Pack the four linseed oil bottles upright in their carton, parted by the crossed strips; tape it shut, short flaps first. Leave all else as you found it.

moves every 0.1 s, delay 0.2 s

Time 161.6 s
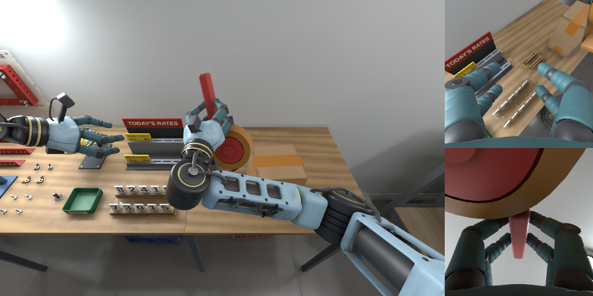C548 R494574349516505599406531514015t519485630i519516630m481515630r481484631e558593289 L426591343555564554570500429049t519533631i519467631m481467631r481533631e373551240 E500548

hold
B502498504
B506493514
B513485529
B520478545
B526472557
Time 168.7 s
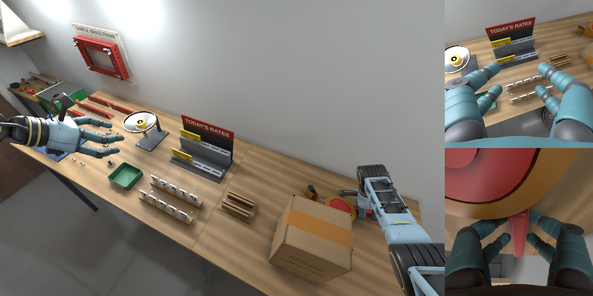C548 R635677330536593489529500596031t519476631i519523630m481522631r481476631e591601268 L426591343555564554570500429049t519533631i519467631m481467631r481533631e372551240 E500548

R500494499
R500486499
R500473498
R499460496
R497447494
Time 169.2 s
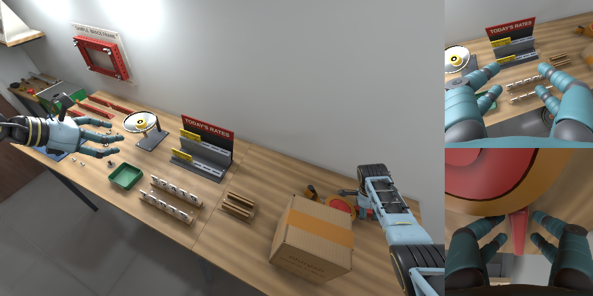C548 R634676331536593489529500596036t519474631i519526631m481525631r481474631e592602267 L426591343555564554570500429049t519533631i519467631m481467631r481533631e372551240 E500548

R495438492
R494433491
R494433490
R494444491
R496458493
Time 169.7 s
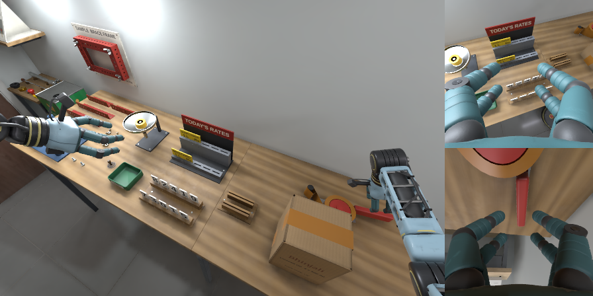C548 R633651329536593490528499596036t519474631i519526631m481526631r481474631e599601258 L426591343555564554570500429049t519533631i519467631m481467631r481533631e372551240 E500548

R498476496
hold
R500496499
hold
hold
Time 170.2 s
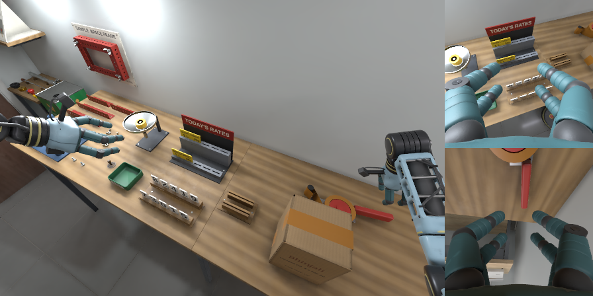C548 R632638327536593489529500596036t519474631i519526631m481526631r481474631e601600258 L426591343555564554570500429049t519533631i519467631m481467631r481533631e372551240 E500548

hold
hold
hold
R502500499
hold
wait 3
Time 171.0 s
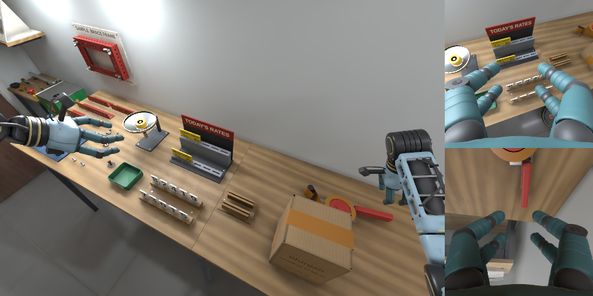C548 R632638327536593489529500596036t519474631i519526631m481526631r481474631e601600258 L426591343555564554570500429049t519533631i519467631m481467631r481533631e372551240 E500548

hold
hold
hold
hold
hold
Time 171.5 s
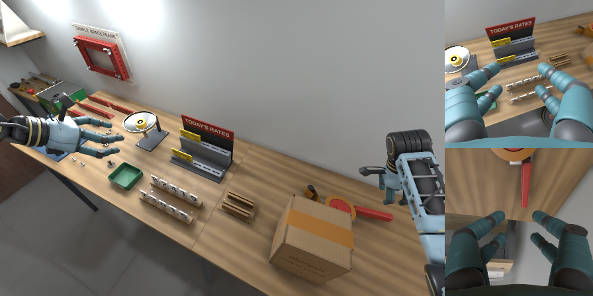C548 R632638327536593489529500596036t519474631i519526631m481526631r481474631e601600258 L426591343555564554570500429049t519533631i519467631m481467631r481533631e372551240 E500548

hold
hold
hold
hold
hold
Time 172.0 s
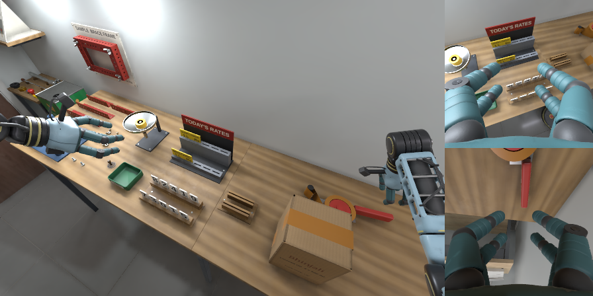C548 R632638327536593489529500596036t519474631i519526631m481526631r481474631e601600258 L426591343555564554570500429049t519533631i519467631m481467631r481533631e372551240 E500548

done
